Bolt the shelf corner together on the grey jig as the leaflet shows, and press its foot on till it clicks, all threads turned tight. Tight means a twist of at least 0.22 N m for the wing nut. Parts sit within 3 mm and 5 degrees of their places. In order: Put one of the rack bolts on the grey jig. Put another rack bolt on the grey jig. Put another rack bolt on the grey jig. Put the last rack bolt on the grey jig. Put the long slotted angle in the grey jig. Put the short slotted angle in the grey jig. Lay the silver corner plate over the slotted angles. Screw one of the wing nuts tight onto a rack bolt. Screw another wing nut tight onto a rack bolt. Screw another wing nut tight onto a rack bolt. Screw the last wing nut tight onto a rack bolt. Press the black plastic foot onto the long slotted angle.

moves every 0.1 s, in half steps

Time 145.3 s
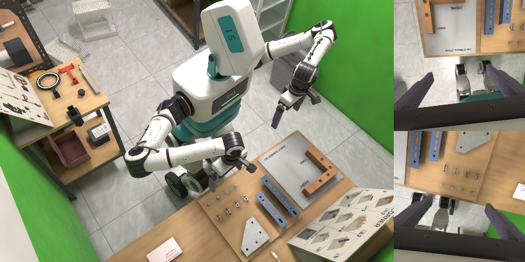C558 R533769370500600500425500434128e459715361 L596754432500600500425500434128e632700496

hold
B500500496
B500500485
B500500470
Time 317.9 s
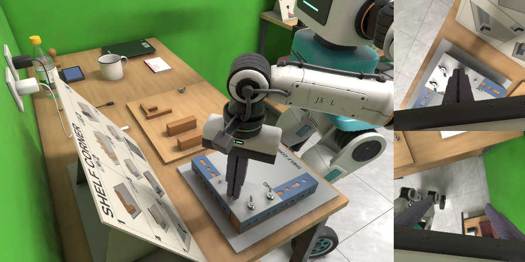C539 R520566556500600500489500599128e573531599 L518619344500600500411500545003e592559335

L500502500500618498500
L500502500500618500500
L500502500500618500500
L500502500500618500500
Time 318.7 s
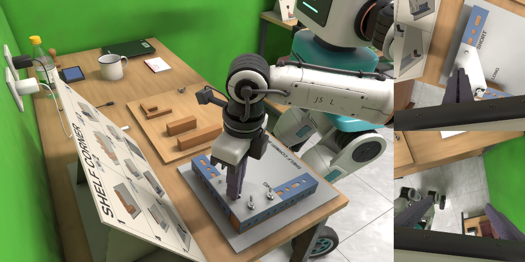C539 R520566556500600500489500599128e572531599 L518619344500600500563500577003e592558335

L500502500500618500500
L500502500500618500500
L500502502500618500500
L500502502500618500500
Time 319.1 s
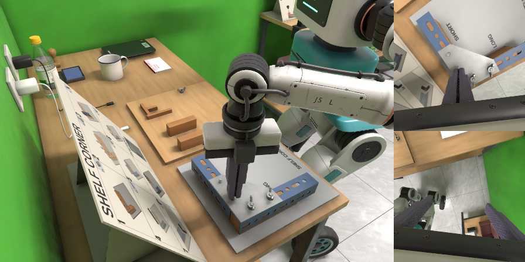C539 R520566556500600500489500599128e572531599 L518619344500600500600500499003e592559335

L500502500500618500500e500496500
L500502500500618500500
L500502500502618500500
L500502500502618500500
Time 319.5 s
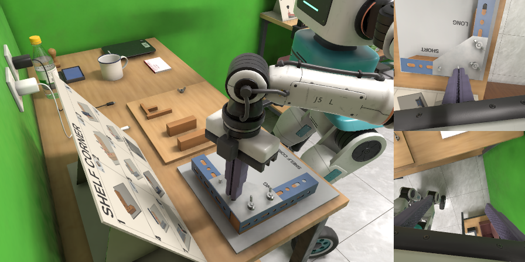C539 R520566556500600500489500599128e573531599 L518619344500600500562500421003e592558335

L500502500500618500500
L500502502500610500500
L500502500500568500500
hold
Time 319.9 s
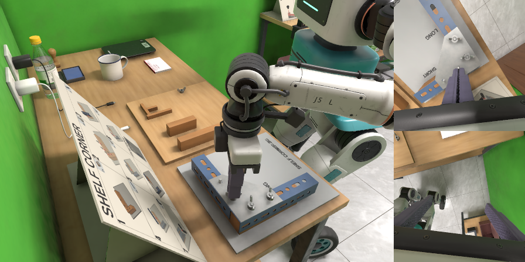C539 R520566556500600500489500599128e573531599 L518619344500600500503500400003e592559335

hold
L500502500502500500500
Le502490498
hold
